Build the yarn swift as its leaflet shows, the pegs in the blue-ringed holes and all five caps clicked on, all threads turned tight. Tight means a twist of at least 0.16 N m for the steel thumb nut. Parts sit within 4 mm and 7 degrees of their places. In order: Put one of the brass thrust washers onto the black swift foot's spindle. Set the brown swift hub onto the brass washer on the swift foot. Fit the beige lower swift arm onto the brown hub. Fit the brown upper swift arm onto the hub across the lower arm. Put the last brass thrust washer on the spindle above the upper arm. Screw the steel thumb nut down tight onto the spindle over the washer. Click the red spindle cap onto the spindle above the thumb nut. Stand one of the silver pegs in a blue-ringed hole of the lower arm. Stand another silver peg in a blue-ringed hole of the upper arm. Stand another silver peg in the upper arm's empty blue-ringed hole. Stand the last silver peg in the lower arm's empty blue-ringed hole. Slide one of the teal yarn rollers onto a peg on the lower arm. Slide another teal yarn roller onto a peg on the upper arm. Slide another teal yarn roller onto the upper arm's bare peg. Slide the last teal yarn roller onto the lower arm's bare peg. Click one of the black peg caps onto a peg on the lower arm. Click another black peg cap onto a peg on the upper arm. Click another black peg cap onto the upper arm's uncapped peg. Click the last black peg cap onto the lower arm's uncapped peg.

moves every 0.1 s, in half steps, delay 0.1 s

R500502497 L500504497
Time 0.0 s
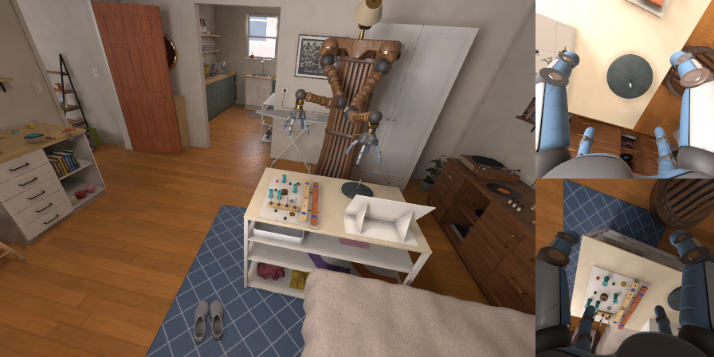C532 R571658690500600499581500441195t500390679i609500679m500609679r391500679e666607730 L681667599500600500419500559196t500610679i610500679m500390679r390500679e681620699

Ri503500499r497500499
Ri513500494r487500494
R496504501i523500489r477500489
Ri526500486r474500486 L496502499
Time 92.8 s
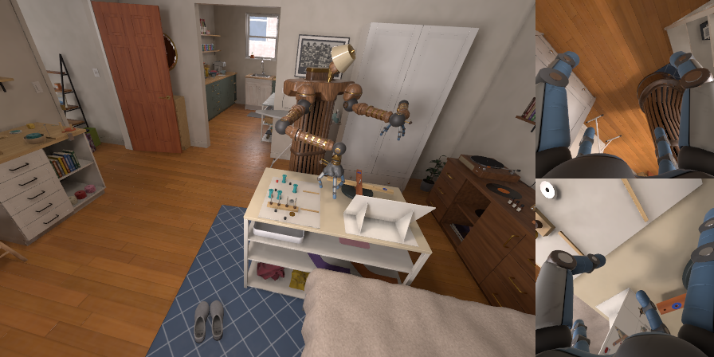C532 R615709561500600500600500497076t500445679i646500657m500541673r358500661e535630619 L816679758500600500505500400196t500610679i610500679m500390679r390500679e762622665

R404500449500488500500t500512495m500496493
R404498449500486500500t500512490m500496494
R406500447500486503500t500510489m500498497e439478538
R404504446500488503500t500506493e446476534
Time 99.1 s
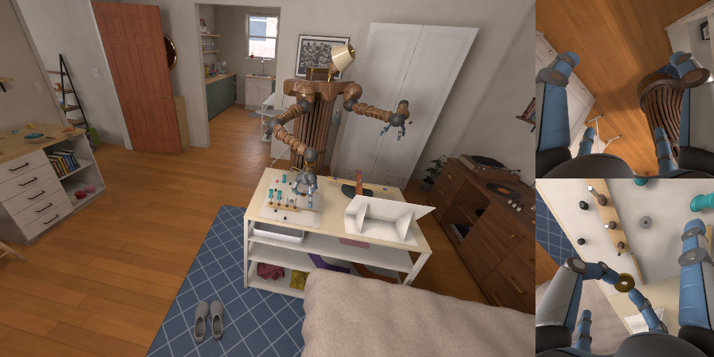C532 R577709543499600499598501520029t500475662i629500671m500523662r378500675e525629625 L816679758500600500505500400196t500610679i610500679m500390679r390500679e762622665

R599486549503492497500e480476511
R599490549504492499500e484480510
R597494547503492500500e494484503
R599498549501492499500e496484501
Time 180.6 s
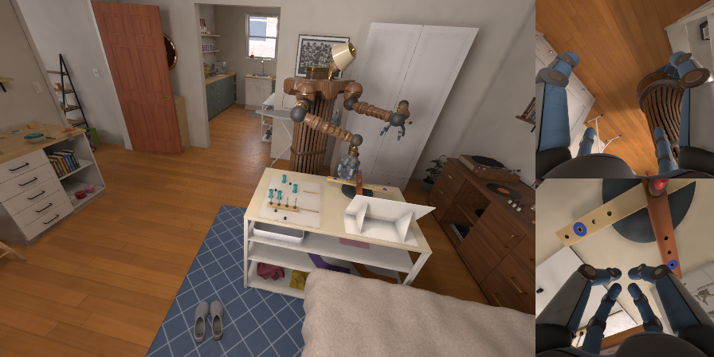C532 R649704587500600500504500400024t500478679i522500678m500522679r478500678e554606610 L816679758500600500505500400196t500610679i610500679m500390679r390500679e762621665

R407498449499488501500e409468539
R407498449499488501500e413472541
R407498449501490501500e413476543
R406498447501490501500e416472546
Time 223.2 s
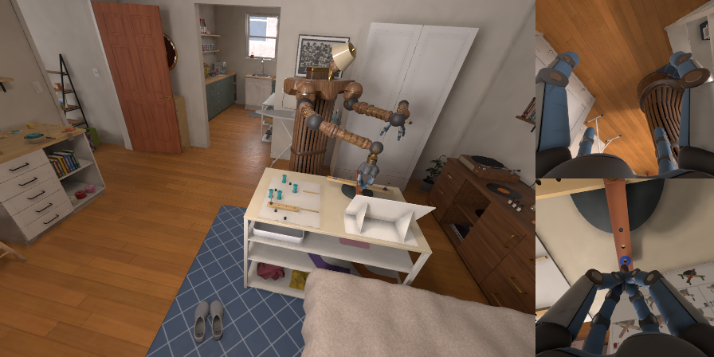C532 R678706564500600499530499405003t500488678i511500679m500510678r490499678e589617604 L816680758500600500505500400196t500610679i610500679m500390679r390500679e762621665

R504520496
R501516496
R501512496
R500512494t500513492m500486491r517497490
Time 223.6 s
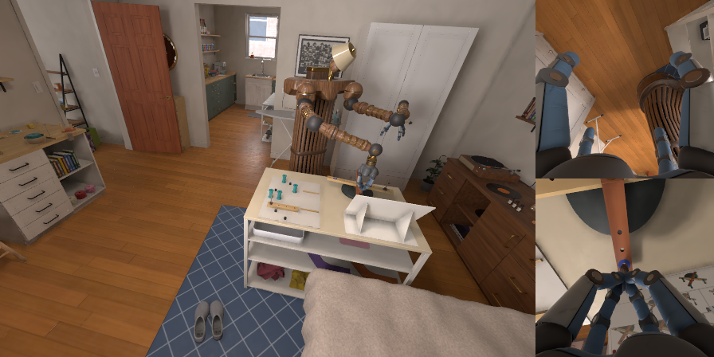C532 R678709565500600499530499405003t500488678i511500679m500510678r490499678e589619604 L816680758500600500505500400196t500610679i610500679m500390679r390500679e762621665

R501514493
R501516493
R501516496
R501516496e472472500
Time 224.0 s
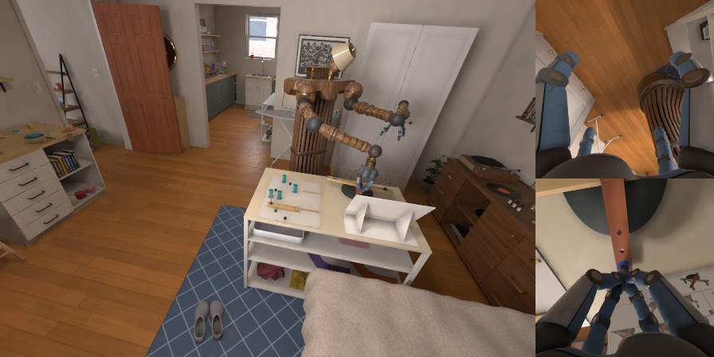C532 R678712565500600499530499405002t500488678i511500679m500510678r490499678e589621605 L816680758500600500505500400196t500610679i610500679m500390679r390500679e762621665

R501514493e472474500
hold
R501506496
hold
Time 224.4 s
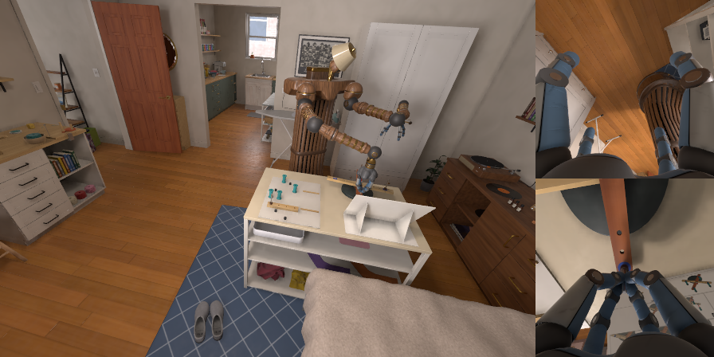C532 R678713564500600499530499405002t500488678i511500679m500510678r490499678e590621605 L816680758500600500505500400196t500610679i610500679m500390679r390500679e762621665

hold
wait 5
R501506493t500507496i491499495m500493496r509499495
Rt500499500i499500500m500499500r501500500
Ri501500500m500501500r499500500
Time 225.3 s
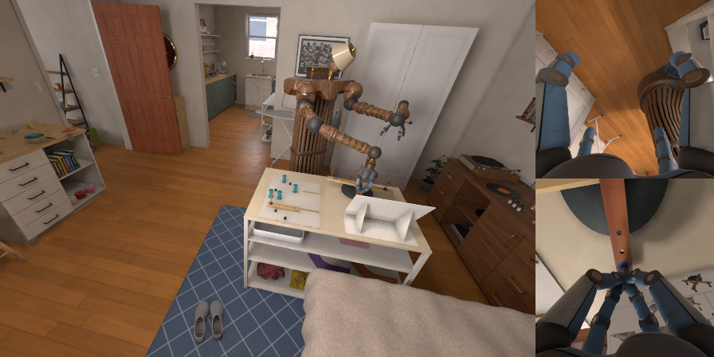C532 R678714564500600499530499405004t500487678i512500679m500511679r489499679e590621605 L816680758500600500505500400196t500610679i610500679m500390679r390500679e762621665

Rt500499500i501500500m500501500r499500500
R501502496t500499499i502500499m500502499r498500499
R501500496t500498499i503500499m500503499r497500499
Rt500492500i509500500m500510500r490500500
Rt500493500i508500500
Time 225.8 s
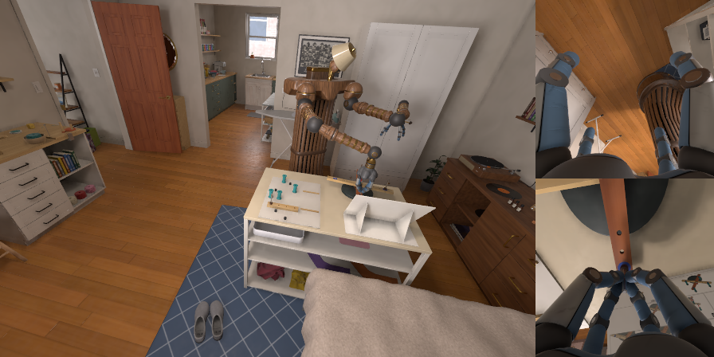C532 R678713564500600499530499405010t500484678i515500678m500514678r486499678e589621605 L816680758500600500505500400196t500610679i610500679m500390679r390500679e762621665

Rt500496501m500506501r494501501
Ri502500500
R500502494
R500486494
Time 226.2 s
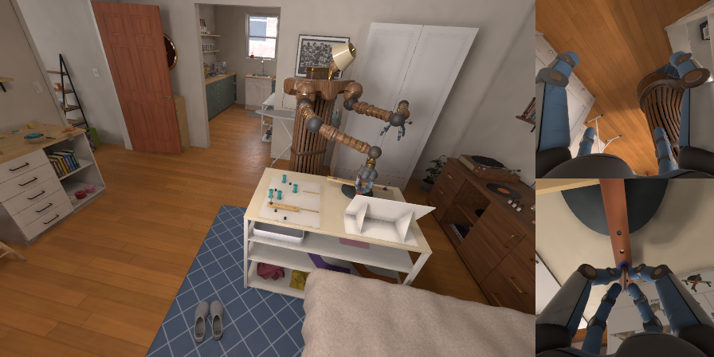C532 R678713564500600499530499405023t500478679i522500678m500521679r478500679e589621605 L816680758500600500505500400196t500610679i610500679m500390679r390500679e762621665

R500468494
R489450494
R470444493e438434502
R439456490e409436508
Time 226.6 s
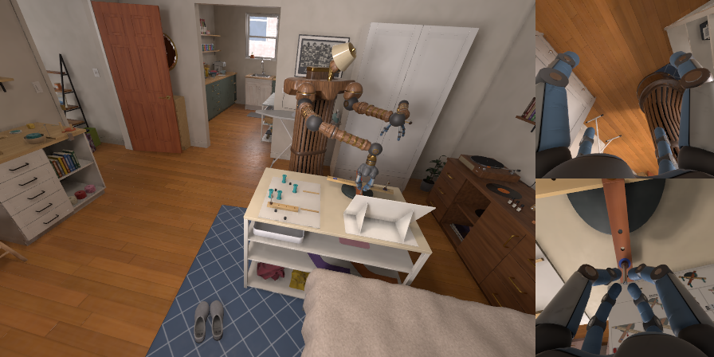C532 R676704564500600499530499405023t500478679i522500678m500521679r478500679e585614605 L816680758500600500505500400196t500610679i610500679m500390679r390500679e762621665

R411474487e387450513
R394488487e380462518
R393494485e378462525
R394500487e381464530
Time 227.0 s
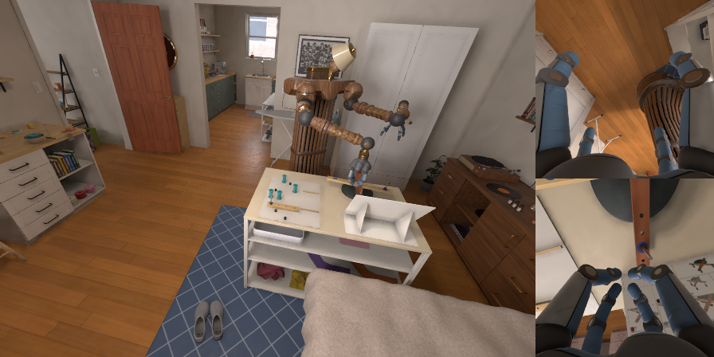C532 R656698563500600498530498405023t500479679i522500678m500521679r478500679e566610607 L816679758500600500505500400196t500610679i610500679m500390679r390500679e762621665

R394500487e385466535
R394502487e385470540
R394502487e391472543
R393504488e396472546
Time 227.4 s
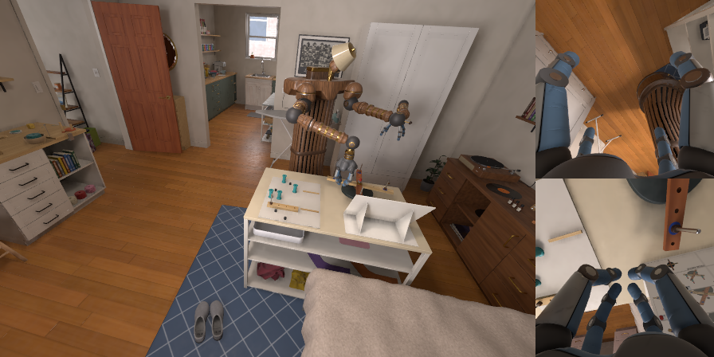C532 R632698561501600499530498405023t500479679i522500678m500521679r478500679e547608613 L816679758500600500505500400196t500610679i610500679m500390679r390500679e762621665

R394504487e396474552
R394504487e404472553
R394504487e405474557
R395504488e408476560
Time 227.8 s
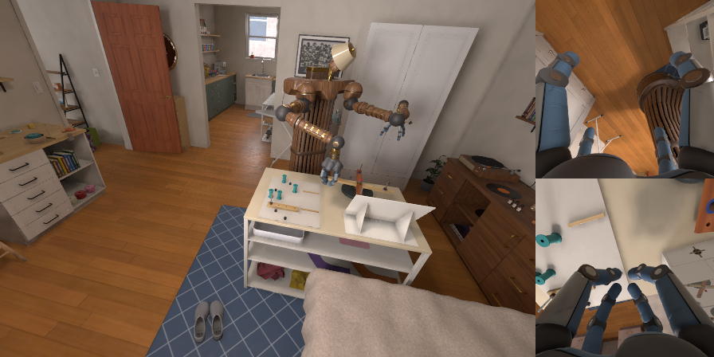C532 R608698559500600499530499405023t500479679i522500678m500521679r478500679e531607621 L815679758500600500505500400196t500610679i610500679m500390679r390500679e761621665

R395504488501500501500e411478563
R394506487e415480565
R394506487e419478566
R394504487e423474567
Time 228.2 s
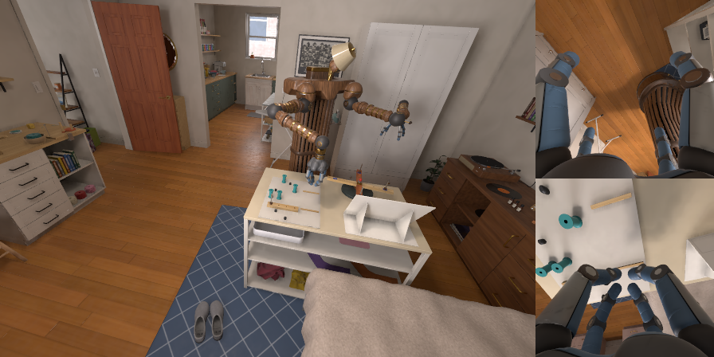C532 R585698557500600499531499405023t500479679i522500678m500521679r478500679e519608629 L815679758500600500505500400196t500610679i610500679m500390679r390500679e761621665

R394504487e426480567
R394504489e429480570
R394506489e432482570
R395506488e436486569
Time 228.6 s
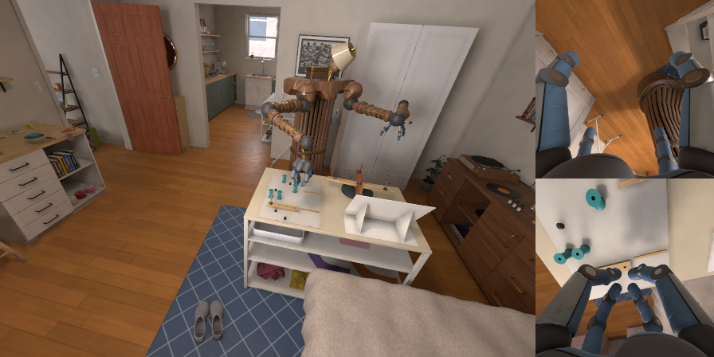C532 R561699556500600500531499405023t500479679i522500678m500521679r478500679e510608637 L815679757500600500505500400196t500610679i610500679m500390679r390500679e761622665

R394506487e443486562
R395512488e446492562
R400514487e449494562
R410518488e454492556
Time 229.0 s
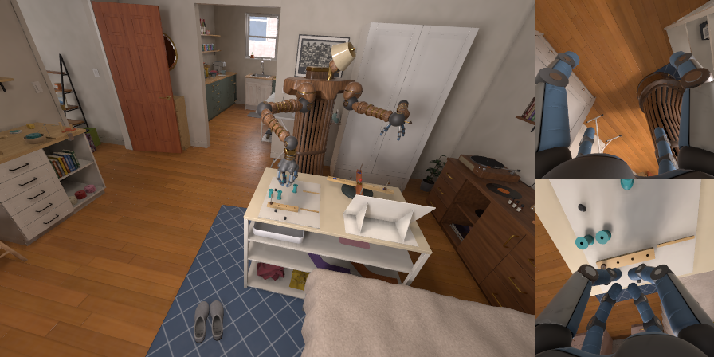C532 R538700554501600500531500405023t500478679i522500678m500521679r478500679e504611643 L815679757500600500505500400196t500610679i610500679m500390679r390500679e761622665

R421522491e460494548
R442532493e463498548
R460538494
R480536494
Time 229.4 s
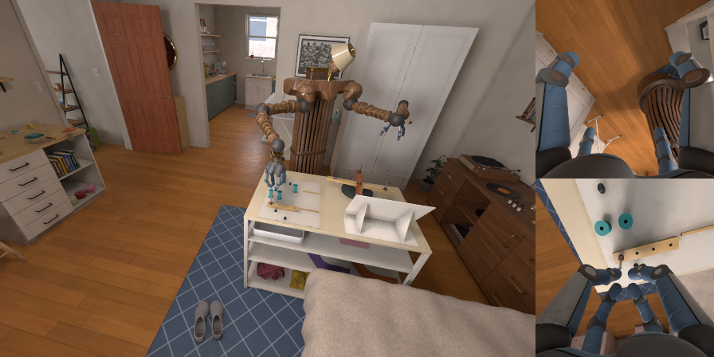C532 R522706553501600500531500405023t500478679i522500678m500521679r478500679e502615645 L815679757500600500505500400196t500610679i610500679m500390679r390500679e761622665

R494534494
R501526496
R501518496
R501510496
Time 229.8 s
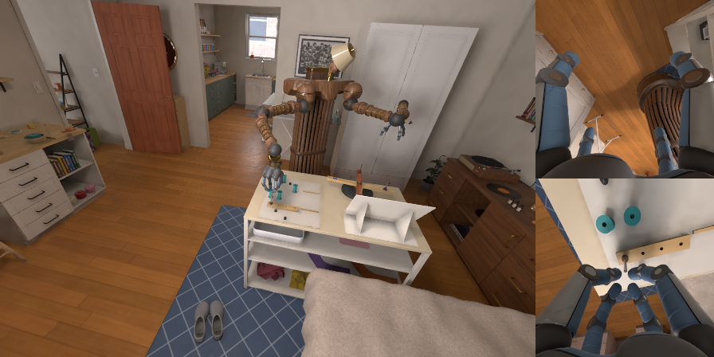C532 R521712552500600500530500405023t500479679i522500678m500521679r478500679e502618645 L815679757500600500505500400196t500610679i610500679m500390679r390500679e761622665

R503508497
hold
R500502497
hold
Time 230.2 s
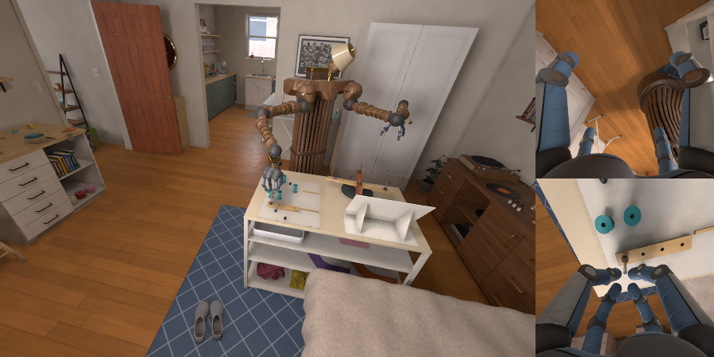C532 R521713552500600500530500405023t500479679i522500678m500521679r478500679e502618645 L815679757500600500505500400196t500610679i610500679m500390679r390500679e761622665

hold
hold
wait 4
R504514499
R506528500
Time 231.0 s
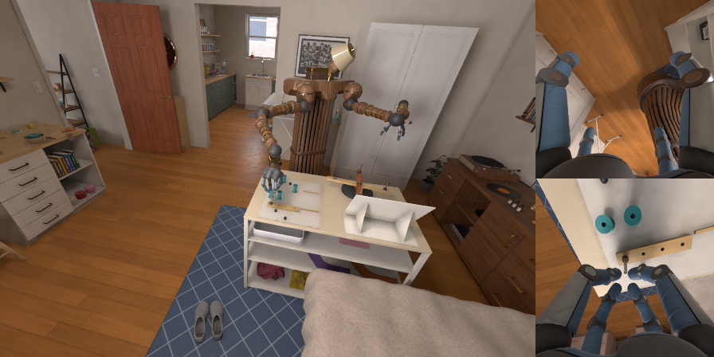C532 R521714553500600500530500405023t500479679i522500678m500521679r478500679e502619645 L815679757500600500505500400196t500610679i610500679m500390679r390500679e761622665

R504540499e474498531
R503544497e476498530
R503540497
R501534496
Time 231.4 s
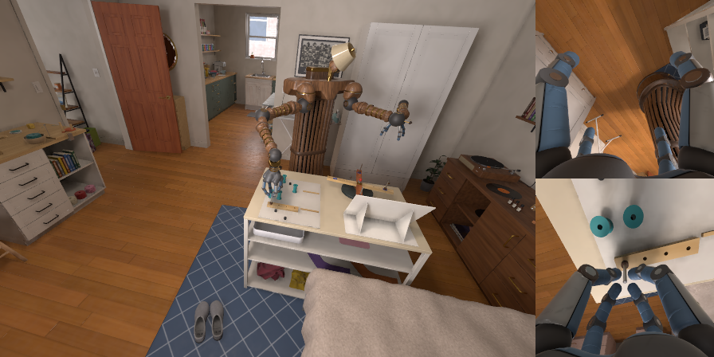C532 R521722553500600500530500405023t500479679i522500678m500521679r478500679e503623645 L815679757500600500505500400196t500610679i610500679m500390679r390500679e761621665

R501526496
R501518496
R501514496
R501512496
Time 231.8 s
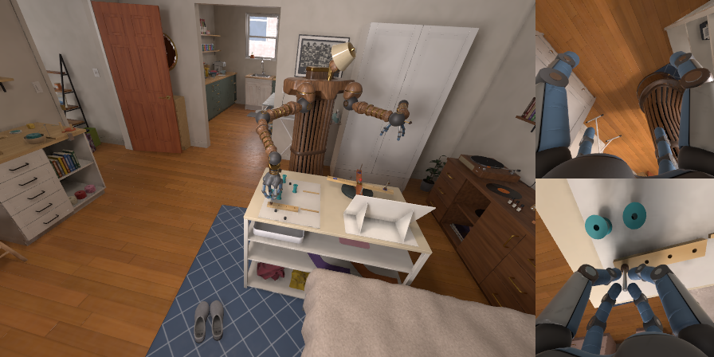C532 R521726553500600500530500405023t500479679i522500678m500521679r478500679e504626644 L815679757500600500505500400196t500610679i610500679m500390679r390500679e761621665

R501508496
hold
hold
R500502497t500503500i498500501m500497500r503500500
Rt500505500i496500501m500495500r506500500
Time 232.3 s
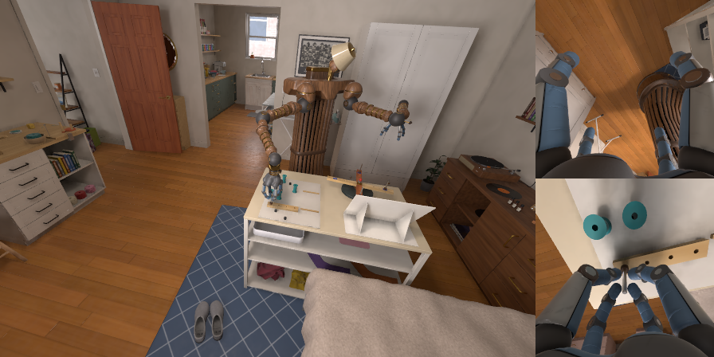C532 R521727553500600500530500405022t500479679i522500679m500521679r479500679e504626644 L815679757500600500505500400196t500610679i610500679m500390679r390500679e761621665

Rt500505500i495500500m500495500
Rt500505500i494500500m500495500r506500500
Rt500505500i494500500m500495500r506500500
Rt500505500i494500500m500494500r506500500
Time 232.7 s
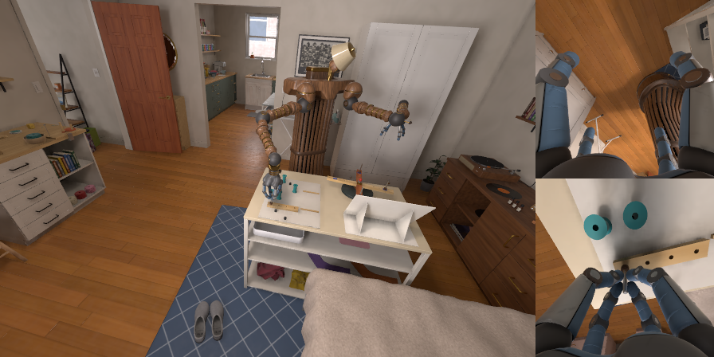C532 R521727553500600500530500405009t500486679i516500680m500515679r485500680e504626644 L815679757500600500505500400196t500610679i610500679m500390679r390500679e761621665

Rt500506500i493500499m500494500r507500499
Rt500506499i493500499m500499499r507500499
Rt500503498i495500497m500494497r506500497
Rt500507494i488500492m500487492r512500492
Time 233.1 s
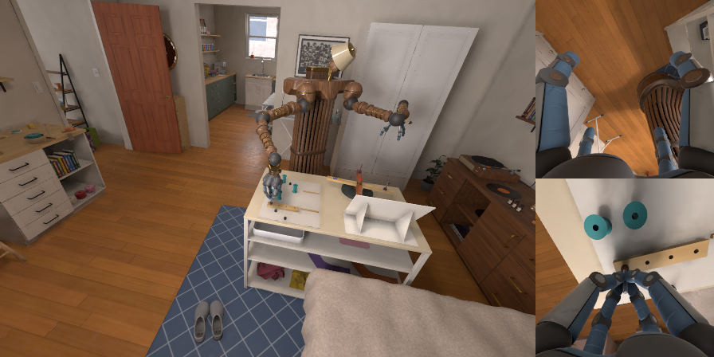C532 R521727553500600500530500405005t500489680i512500681m500514680r489500681e504626644 L815679757500600500505500400196t500610679i610500679m500390679r390500679e761621665

Rt500511492i482500488m500480488r518500487
Rt500513493i481500488m500480488r520500488
Rt500512493r519500488
hold
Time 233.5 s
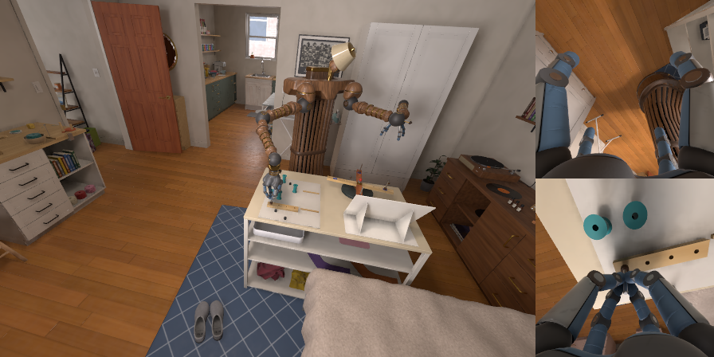C532 R521727553500600500530500405002t500490679i511499679m500512679r490500679e504626644 L815679757500600500505500400196t500610679i610500679m500390679r390500679e761621665

hold
R501484496i481501488
R506464497
R523452509e462446541
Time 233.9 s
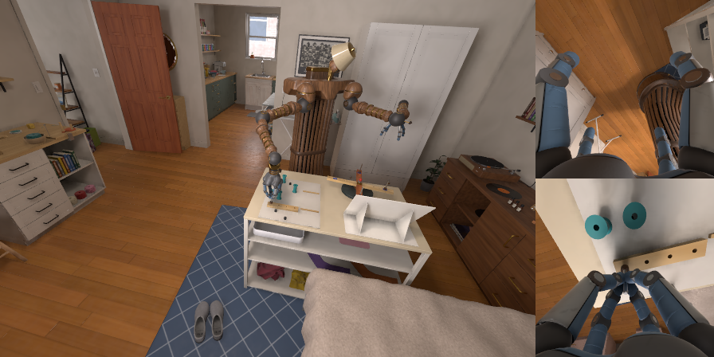C532 R522723553500600499530499405002t500490678i511500679m500512679r490500679e503624645 L815679757500600500505500400196t500610679i610500679m500390679r390500679e761621665

R547450521e460436545
R571456534e462444546
R587466543e464450546
R596476549e470452541
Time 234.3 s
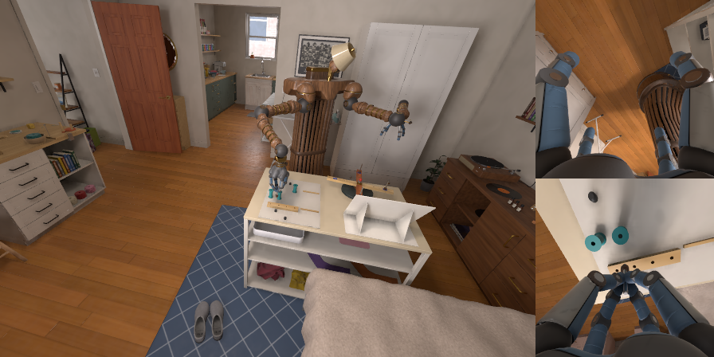C532 R536713561499600499530499405002t500490678i511500679m500512679r490500679e500616648 L815679758500600500505500400196t500610679i610500679m500390679r390500679e761621665

R597480547e474454537
R599484549e477460534
R599482549e483466525
R600486550e486468523
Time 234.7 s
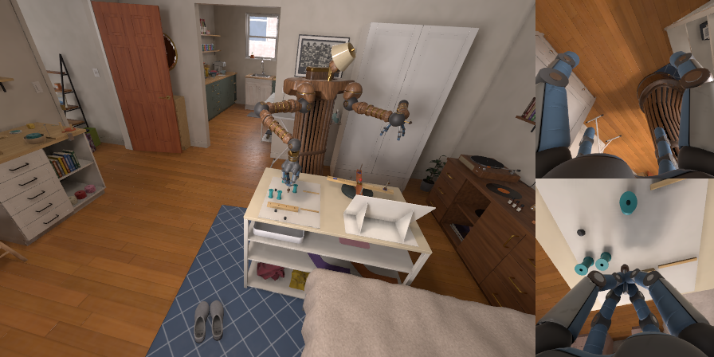C532 R557709572499600499530499405002t500490678i511500679m500512679r490500679e501610647 L815679757500600500505500400196t500610679i610500679m500390679r390500679e761622665

R599486549r518501488e491470514
R599488549e494468511
R599488549e500470506
R599490549e500478503
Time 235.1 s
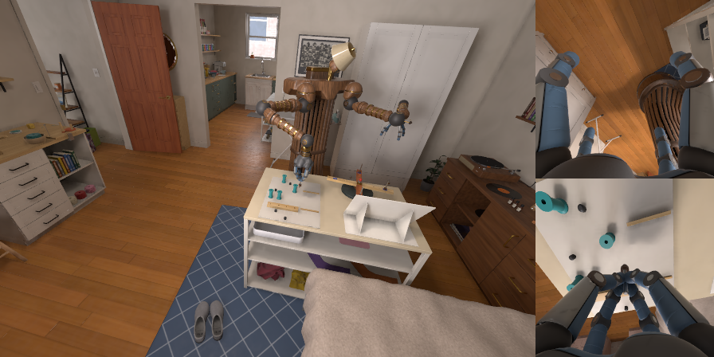C532 R578705584499600499530499405002t500490678i511500679m500512679r490500679e505607642 L815679757500600500505500400196t500610679i610500679m500390679r390500679e761622665

R599486549e507474496
R599486549e511472492
R599488549e516476487
R597488547e518480485
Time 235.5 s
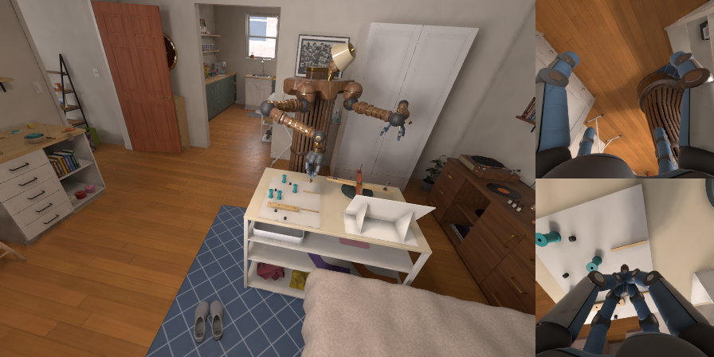C532 R599702595499600499530499405002t500490678i511500679m500512679r490500679e513605635 L815679757500600500505500400196t500610679i610500679m500390679r390500679e761621665

R599488549e527478479
R597490550e534480475
R597490550e540480472
R597494547e548484469
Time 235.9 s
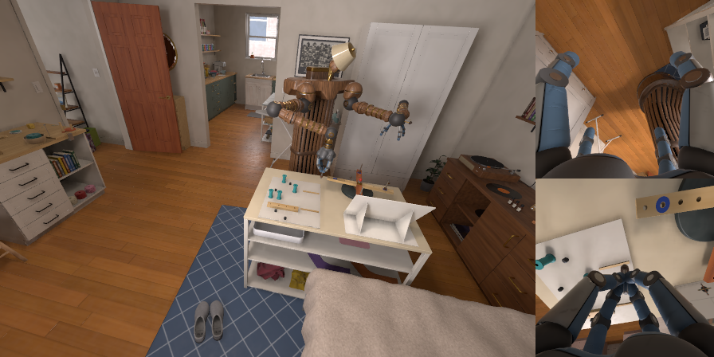C532 R621699607499600499530499405002t500490678i511500679m500512679r490500679e526604624 L815679757500600500505500400196t500610679i610500679m500390679r390500679e761621665

R594496547e551486469
R589498544e555488471
R582502540e552490473
R569508533e547494479
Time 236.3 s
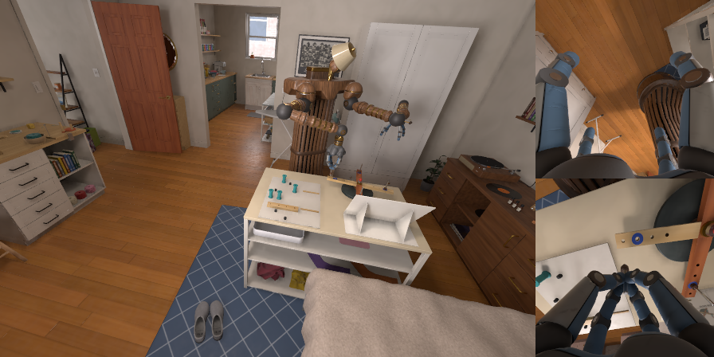C532 R640698617499600499530499405002t500490678i511500679m500512679r490500679e542605615 L816679758500600500505500400196t500610679i610500679m500390679r390500679e761621665

R555514527501500499500i481502489m501480488r518502490e538496485
R538522519e520498492
R523526509
R510524501501500499500
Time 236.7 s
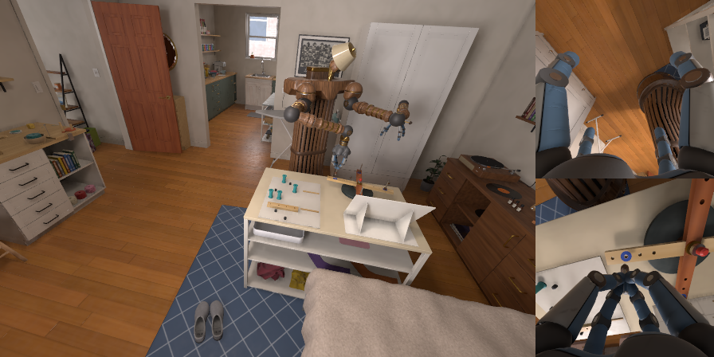C532 R649702622499600500530500405002t500490678i511500679m500512679r490501679e551609611 L816680758500600500505500400196t500610679i610500679m500390679r390500679e761622665

R503516497
R501512496
R501508496
hold
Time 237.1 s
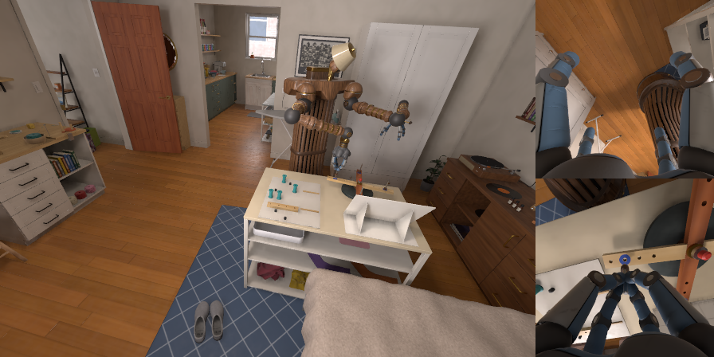C532 R649704622500600500530500405002t500490678i511500679m500512679r490501680e551610611 L816679758500600500505500400196t500610679i610500679m500390679r390500679e761621665

R500504497
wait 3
Rt500510494i481502488r518501488
hold
hold
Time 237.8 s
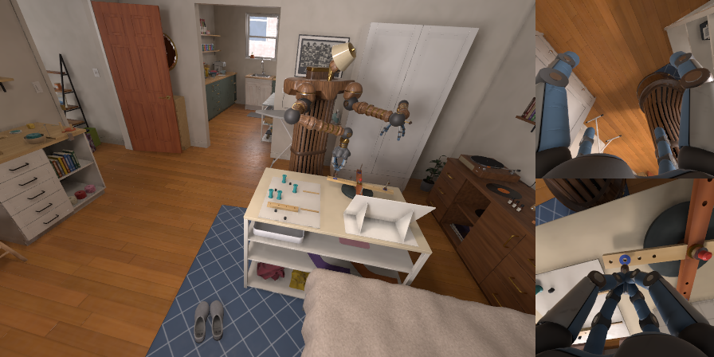C532 R649704622500600500530500405002t500490678i511500679m500512679r490500679e551610611 L816679758500600500505500400196t500610679i610500679m500390679r390500679e761621665

hold
R504512501
R506522506499500499500
R504524504
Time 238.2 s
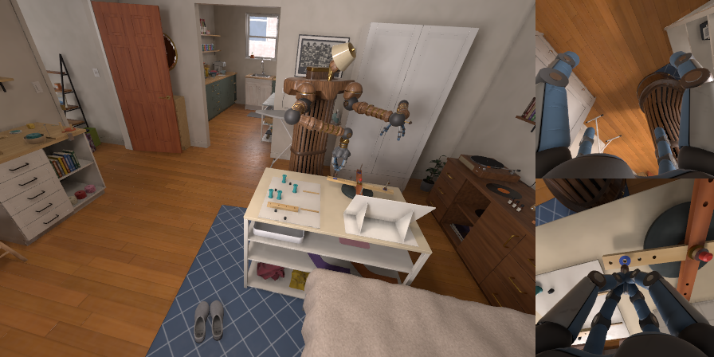C532 R650706623500600500530500405002t500490678i511500679m500512679r490500679e552612611 L816679758500600500505500400196t500610679i610500679m500390679r390500679e761621665

R503518500
R500514497
R500512497
R500512497
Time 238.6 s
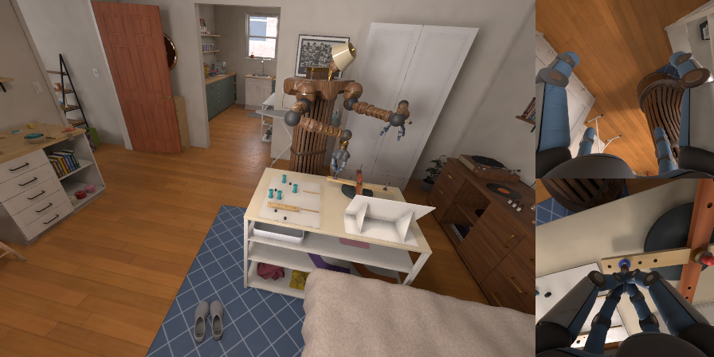C532 R650709624500600499530499405002t500490678i511500679m500512679r490500679e552614611 L816679758500600500505500400196t500610679i610500679m500390679r390500679e761621665

R500514497
R501516496e490488504
R501516496e491486503
R501514499
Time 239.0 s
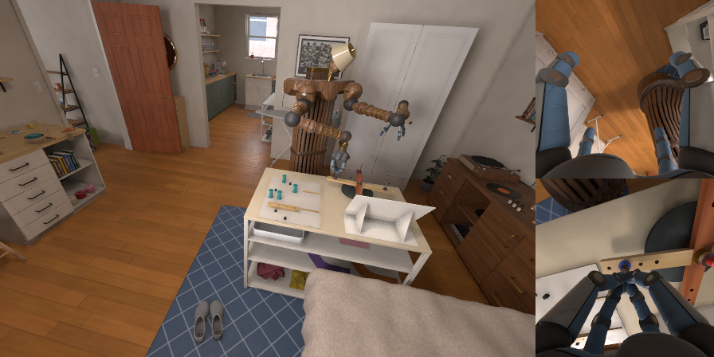C532 R650712624500600499530499405002t500490678i511500679m500512679r490500679e552615611 L816680758500600500505500400196t500610679i610500679m500390679r390500679e761621665

R500512497
R500512497
hold
hold
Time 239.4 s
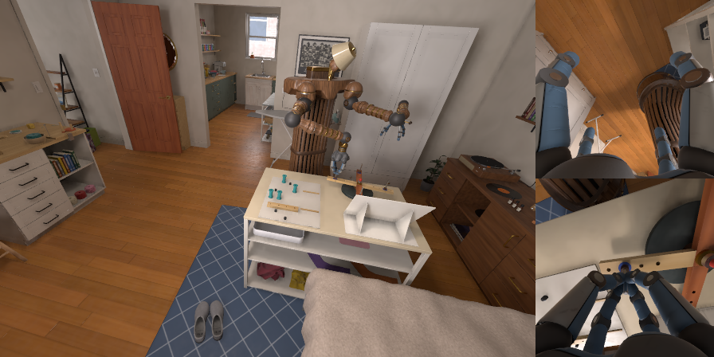C532 R650713624500600499530499405002t500490678i511500679m500512679r490500679e553616610 L816679758500600500505500400196t500610679i610500679m500390679r390500679e761621665

hold
R500504497t500505497i490501494m500489494r509501495
R500506497t500499500i499500500m500499500r501500500
Ri501500500m500501500r499500500
R501502496t500499500i501500500m500502500r499500500
R501500496t500499499i502500499m500502499r498500499
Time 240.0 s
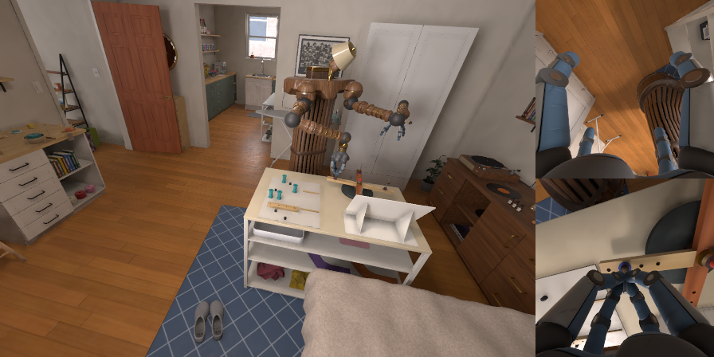C532 R650713624500600499530499405006t500488679i513500680m500514680r488500680e552616610 L816679758500600500505500400196t500610679i610500679m500390679r390500679e761621665

Rt500498499i502500499m500502499r498500499
Rt500491500i509500499m500507499r491500499
R500502497i508500500m500507500
hold
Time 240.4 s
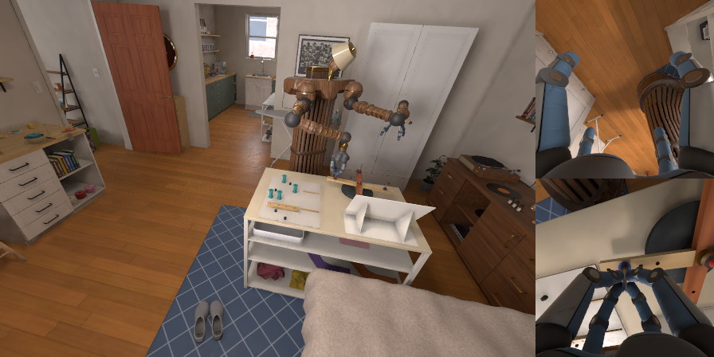C532 R650713624500600499530499405019t500480679i520500678m500519678r481500678e552616611 L816679758500600500505500400196t500610679i610500679m500390679r390500679e761621665

hold
R503486497t500497500i502500500m500503500r497500500
R500466497t500492500i507500500m500508500r492500500
R487450493t500488500i512500500m500512500r488500500
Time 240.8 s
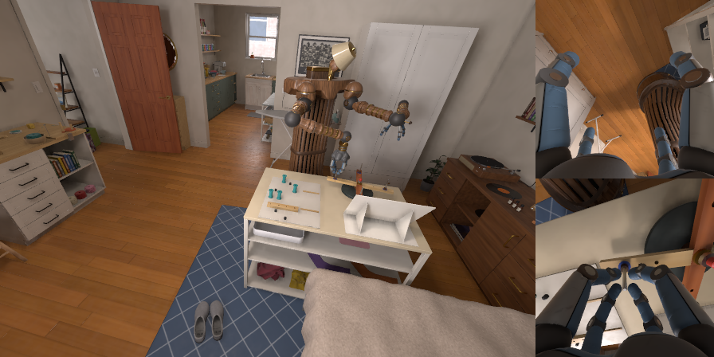C532 R650709624501600499530499405029t500475679i524500679m500524679r476500678e552614611 L816679757500600500505500400196t500610679i610500679m500390679r390500679e761621665

R468444487e449438522
R436458478e419442538
R410480468m500503500e395458553
R397496464e386468564
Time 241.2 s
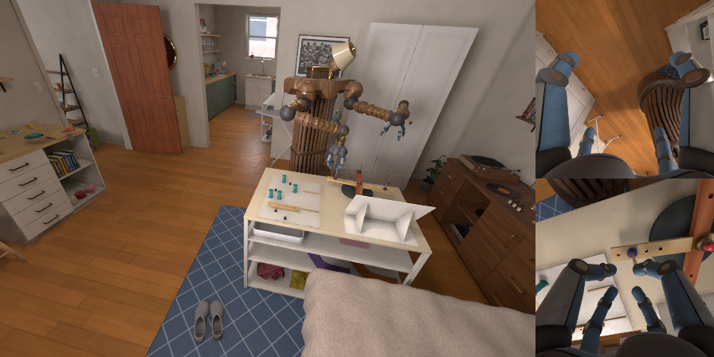C532 R637700620501600499530499405048t500466679i534500679m500534679r466500679e538606617 L816680758500600500505500400196t500610679i610500679m500390679r390500679e761621665

R394502464e391470571
R396508465e393474577
R397508464e396474583
R397510464501500501500e406474584
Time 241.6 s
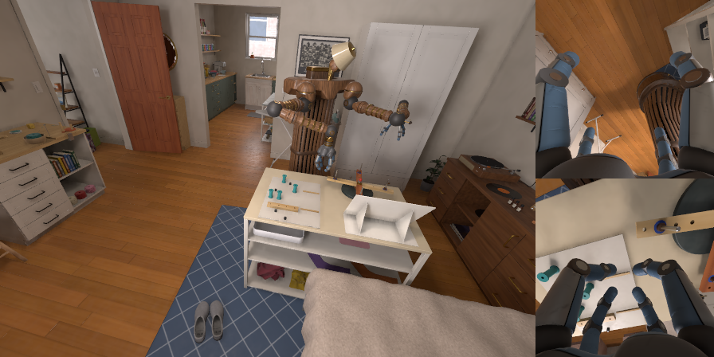C532 R614700613501600499530499405049t500466679i534500679m500534679r466500679e518604630 L815679758500600500505500400196t500610679i610500679m500390679r390500679e761621665

R397514464e412476587
R397516464e419478589
R398518465e422482591
R401524465e432486587
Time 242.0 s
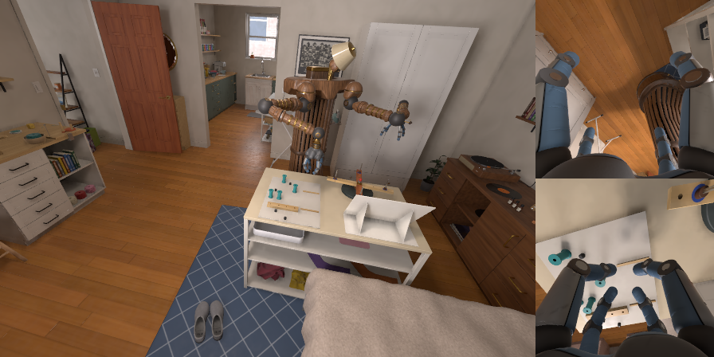C532 R591703605501600500531500405049t500466679i534500679m500534679r466500679e504603644 L815679758500600500505500400196t500610679i610500679m500390679r390500679e761621665

R405530467e437490584
R414536470e444496577
R427544474e454502568
R451552481
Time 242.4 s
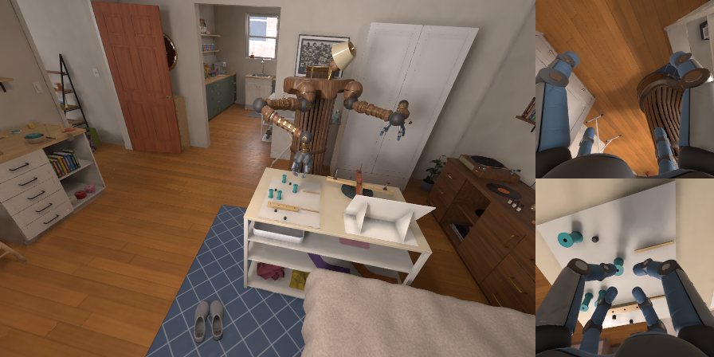C532 R571710600501600500531500405049t500466679i534500679m500534679r466500679e497606653 L815679758500600500505500400196t500610679i610500679m500390679r390500679e761621665

R472554489
R489546491
R499538496
R503528497
